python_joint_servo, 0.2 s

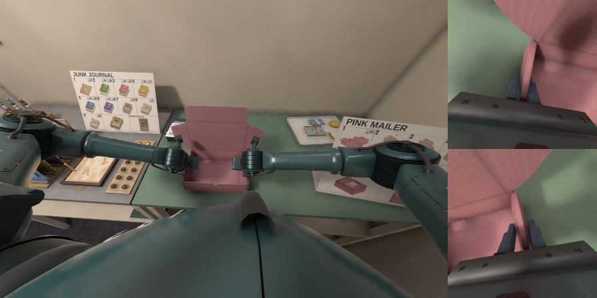R joints 70 19 -105 100 -144 70 92, 468 -20 45, 49 5 -87, 9 -100 -1, 27. L joints 72 49 -112 113 -149 62 93, 446 217 29, 47 6 -88, 10 -100 -1, 9. Torso joints 453. Base. Head 9 50. Camera 105 12 577, 64 10 -76, 16 -99 0
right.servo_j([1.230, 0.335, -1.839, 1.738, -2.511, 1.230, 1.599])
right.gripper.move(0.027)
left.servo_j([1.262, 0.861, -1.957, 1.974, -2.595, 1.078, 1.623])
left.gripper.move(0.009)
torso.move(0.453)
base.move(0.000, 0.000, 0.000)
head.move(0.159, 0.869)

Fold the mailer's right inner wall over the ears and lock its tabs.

right.servo_j([1.234, 0.281, -1.843, 1.659, -2.419, 1.247, 1.519])
left.servo_j([1.256, 0.861, -1.963, 1.972, -2.610, 1.073, 1.621])
left.gripper.move(0.007)
